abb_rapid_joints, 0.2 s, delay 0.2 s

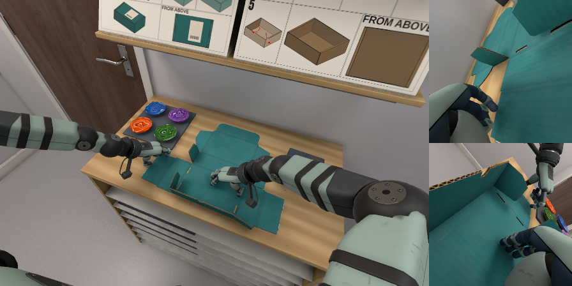R joints 98 24 47 86 12 -20 -101, 503 -48 13, 2 3 -100, 10 99 3, 81, tips 13 -8 102, 18 89 104, 3 90 105, -11 90 102. L joints 95 56 48 102 6 11 -96, 525 223 4, 19 0 -98, -74 65 -15, 33, tips 11 -8 92, 12 -71 93, 5 -37 62, -9 -34 56. Torso joints 783. Base. Camera 153 -125 645, 62 22 -75, 36 -93 2
T_ROB_R: MoveAbsJ [98.3,24.0,46.6,86.3,11.8,-20.2,-101.2], vmax, fine, tool0;
T_ROB_R: g_MoveTo 80.6;
T_ROB_R: Set_thumb [12.9,-8.3,102.1];
T_ROB_R: Set_index [17.7,89.0,104.3];
T_ROB_R: Set_middle [3.3,89.8,105.1];
T_ROB_R: Set_ring [-10.6,89.9,102.2];
T_ROB_L: MoveAbsJ [94.8,55.6,48.3,102.3,6.5,11.2,-95.9], vmax, fine, tool0;
T_ROB_L: g_MoveTo 33.5;
T_ROB_L: Set_thumb [11.0,-7.5,92.2];
T_ROB_L: Set_index [12.5,-70.7,92.6];
T_ROB_L: Set_middle [5.0,-36.6,62.2];
T_ROB_L: Set_ring [-8.6,-34.0,55.8];
Set_torso [783.1];
Set_base [0.0,0.0,0.0];

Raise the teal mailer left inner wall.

T_ROB_R: MoveAbsJ [97.1,22.7,45.9,84.8,12.5,-20.5,-101.1], vmax, fine, tool0;
T_ROB_R: Set_thumb [12.4,-5.8,102.7];
T_ROB_R: Set_middle [3.3,87.8,106.8];
T_ROB_L: MoveAbsJ [89.7,58.6,49.6,97.4,-3.4,-1.1,-93.3], vmax, fine, tool0;
T_ROB_L: g_MoveTo 33.7;
T_ROB_L: Set_thumb [14.0,-6.5,92.2];
T_ROB_L: Set_index [13.2,-70.2,92.7];
T_ROB_L: Set_middle [5.0,-35.9,62.2];
T_ROB_L: Set_ring [-8.6,-34.1,55.8];
Set_torso [781.9];
Set_base [0.1,-0.1,0.0];
